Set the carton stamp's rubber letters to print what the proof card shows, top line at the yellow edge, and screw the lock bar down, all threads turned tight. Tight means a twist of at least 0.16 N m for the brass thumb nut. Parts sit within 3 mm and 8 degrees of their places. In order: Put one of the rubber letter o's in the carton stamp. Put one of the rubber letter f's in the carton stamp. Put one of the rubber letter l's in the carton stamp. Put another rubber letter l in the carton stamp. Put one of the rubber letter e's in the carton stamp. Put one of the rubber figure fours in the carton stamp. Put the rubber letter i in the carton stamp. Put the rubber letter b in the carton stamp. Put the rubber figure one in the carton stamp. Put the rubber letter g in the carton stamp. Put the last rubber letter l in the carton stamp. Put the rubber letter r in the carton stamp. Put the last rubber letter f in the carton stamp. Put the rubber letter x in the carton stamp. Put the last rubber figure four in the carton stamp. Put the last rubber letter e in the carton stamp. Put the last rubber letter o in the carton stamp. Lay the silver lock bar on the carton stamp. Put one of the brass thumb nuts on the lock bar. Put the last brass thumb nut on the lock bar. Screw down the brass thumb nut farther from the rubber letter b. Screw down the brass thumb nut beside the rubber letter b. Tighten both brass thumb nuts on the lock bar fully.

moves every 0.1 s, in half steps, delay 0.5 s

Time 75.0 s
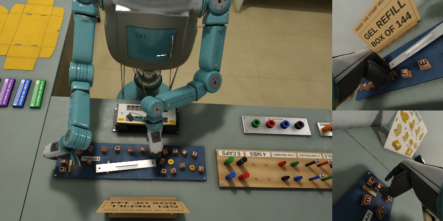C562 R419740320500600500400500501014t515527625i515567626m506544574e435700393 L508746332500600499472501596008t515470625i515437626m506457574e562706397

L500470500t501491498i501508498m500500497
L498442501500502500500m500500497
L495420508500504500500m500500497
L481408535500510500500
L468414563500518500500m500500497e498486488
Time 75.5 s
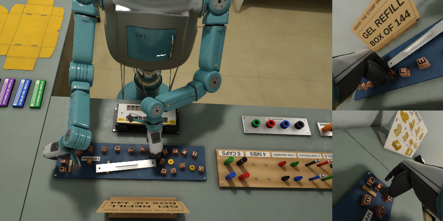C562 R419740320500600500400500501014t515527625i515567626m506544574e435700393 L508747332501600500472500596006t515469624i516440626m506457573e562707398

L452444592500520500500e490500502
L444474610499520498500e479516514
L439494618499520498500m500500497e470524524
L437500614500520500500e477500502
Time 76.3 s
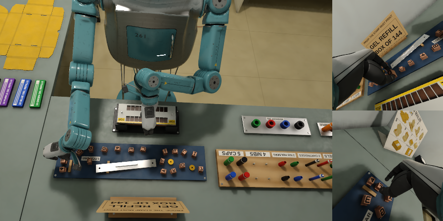C562 R419740320500600500400500501014t515527625i515567626m506544574e435700393 L499723350500600498486502599005t515468624i515440626m507456567e560704396

L489514523e490490495
L495512508e496500501
L499508503502502499500
hold
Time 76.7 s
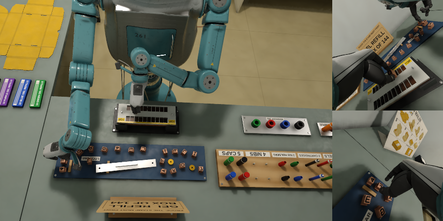C562 R419740320500600500400500501014t515527625i515567626m506544574e435700393 L488723371501600497499503600005t515468624i515440626m507456564e557698391

L500500500
hold
hold
hold
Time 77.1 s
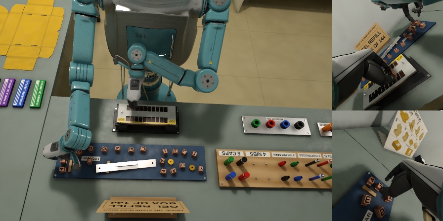C562 R419739320500600500400500501014t515527625i515567626m506544574e435700393 L485726377500600497500503600006t515468624i515440626m507455563e555695389

L498500501500498500500
Le494494496
L498506501501498497500
L500510500
L500510500500500500500
L500510500
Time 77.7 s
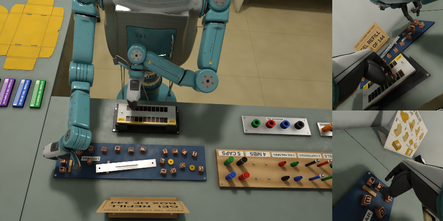C562 R419740320500600500400500501014t515527625i515567626m506544574e435700393 L485726377501600498501502600006t515468624i515440626m507455563e555695389

L500512500
L500512500
L500512500
L500512500
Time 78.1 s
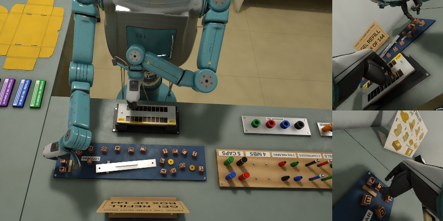C562 R419740320500600500400500501014t515527625i515567626m506544574e435701393 L485728377502600498499502600006t515468624i515440626m507455563e554695389

L500512500
L500512500
hold
L500502500
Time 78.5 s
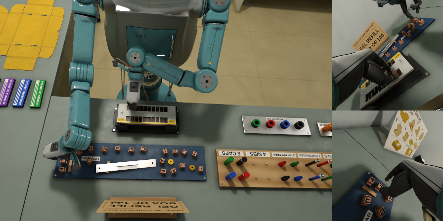C562 R419740320500600500400500501014t515527625i515567626m506544574e435701393 L485730377501600498499502600006t515468624i515440626m507455563e555696389

hold
hold
R497508499498498501500 L500502500t500496499i501504499
R497518499 Lt501500500i500501500
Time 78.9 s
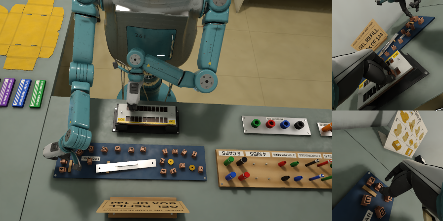C562 R419740320500600500400500501014t515527625i515567626m506544574e435701393 L485732377501600498499502600006t515468624i515440626m507455563e555697390

R497526499 Lt500501500i500499500
R497528499t500504500i500496500 Lt500502500i500498500
R500526500t500506500i501494500 L500498500t500502500i500498500
R500520500i501493500 L500492500t500499500i500501500
R500510500t500505500i501493500 L500484500t500504500i499495500m500500501
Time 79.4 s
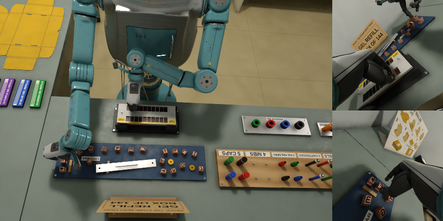C562 R419741320500600500400500500014t515527625i515567626m506544574e435701393 L485733377501600498499502600006t515468624i516439626m507455563e555697390

R500504500t500501499i500497499 L502474499t500503500m500500502
Rt500505498i500494498m500500499 L503464490500504500500i500495499m500501507e503478486
R500500500t501509497i501492497m500500497 L505460479500514500500m500501505e518456472
R500488500 L513474459500538500500e558444466
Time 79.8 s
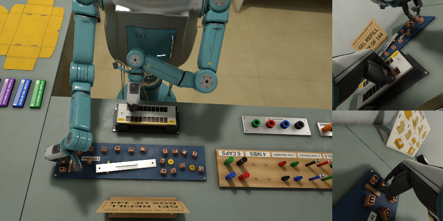C562 R418746320500600500400500500008t515530625i516563626m506544574e436702393 L485732377501600498499502600010t515471624i516437626m507455563e555697390

R500472500m500500497 L519490440500564500500m500501504e593448475
R503446501500498500500m500500497 L523500430503582501500e610464492
R505422502500494500500m500500497 L525502427503590501500
R520412514500480500500 L523508428503590501500m499500502
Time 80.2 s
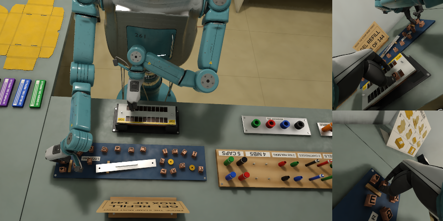C562 R418747320500600499400500500006t515531624i515560626m506544574e436702394 L485726376501600498502502600014t515473625i515433626m507456568e555695388

R539414526501466502500m500500497e497520516 L523510428501588502500
R557440539503460501500e528538530 L521518435501582502500m500499502
R567468544502460499500e550546539 L519522442501574502500m500499501
R571486549502458499500m500500497e553548547 L516528445501570502500
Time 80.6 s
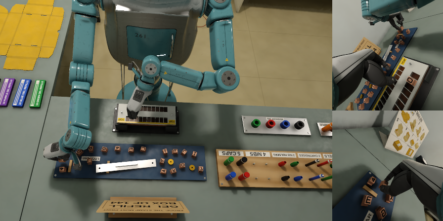C562 R419739320500600499400500498005t515532624i516560626m506544570e435701393 L489724364501600499548501588014t515473624i515432625m507457572e571685384

R576494551501456502500e544544552 L514534450500572500500
R580500556501456502500e537540555 L513538455500572500500
R587502558502452499500m500501498e531538555 L510536462500560500500
R590502561502450499500e526534554 L508534469500546500500
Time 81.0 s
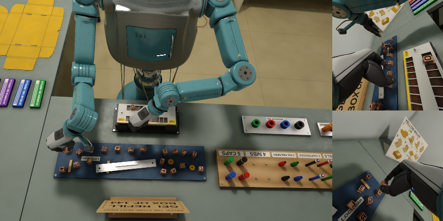C562 R428724326500600499403499475005t515532624i516560626m507544567e436705397 L494727350500600500590500544014t515473624i515432625m506457574e584677383

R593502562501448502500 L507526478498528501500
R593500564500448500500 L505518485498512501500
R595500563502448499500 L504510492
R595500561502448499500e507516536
